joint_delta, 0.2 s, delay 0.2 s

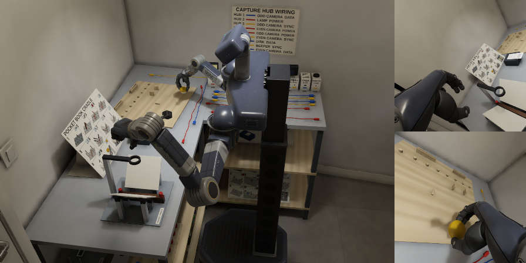R joints 86 49 -50 83 40 -76 -1, 434 -589 104, 1 -1 -100, 88 -47 2, 37, tips 15 21 124, 24 74 125, 6 73 125, -10 42 56, -22 42 51. L joints 81 89 -29 82 110 -100 -21, 403 399 461, 28 -19 -94, -77 54 -34, 39, tips 15 -20 125, 24 -73 126, 7 -73 125, -10 -41 66, -21 -39 60. Torso joints 558. Base. Camera -67 1369 1260, 17 -78 -60, -98 -18 -5

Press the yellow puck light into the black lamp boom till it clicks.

R500461464674494409564486t501520495i499489498m500490497r500500501l500500500 L500500500500500500500499t500499499i500501499m500500500r500500500l500500500 B500500500
